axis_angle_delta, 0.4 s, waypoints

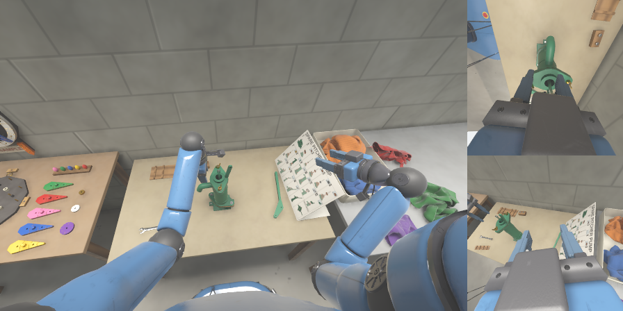R 475 -375 509, 79 36 -50, 42 -91 0, 60. L 566 66 342, 8 -5 -100, 99 -8 8, 46. Base. Camera 106 -9 1024, 63 -7 -78, -11 -99 0

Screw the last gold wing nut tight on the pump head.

right position: 0.0 0.0 0.0; rotation: -0.37 0.59 0.71 0.5; gripper: 5.9
left position: -1.1 -2.2 -0.5; rotation: -0.04 0.05 1.00 28.5
base: 0.0 0.0 0.0
